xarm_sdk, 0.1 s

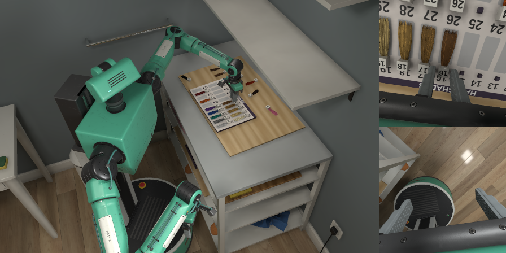R 425 -253 104, 1 -1 -100, -1 -100 1, 110. L 429 554 45, -1 -1 -100, -64 77 0, 25. Base. Camera 689 -875 1389, -24 64 -73, 96 28 -7
right.set_servo_cartesian([424.9, -253.4, 103.9, 179.4, -0.5, -0.6])
right.set_gripper_position(850)
left.set_servo_cartesian([428.8, 554.1, 45.4, -179.8, -1.0, -140.5])
left.set_gripper_position(196)
base.move(0.0, 0.0, 0.0)

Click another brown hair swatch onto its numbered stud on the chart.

right.set_servo_cartesian([424.9, -253.5, 103.8, 179.5, -0.5, -0.6])
left.set_servo_cartesian([437.5, 561.3, 59.3, -179.9, -0.5, -138.5])
base.move(0.0, 0.1, 0.0)
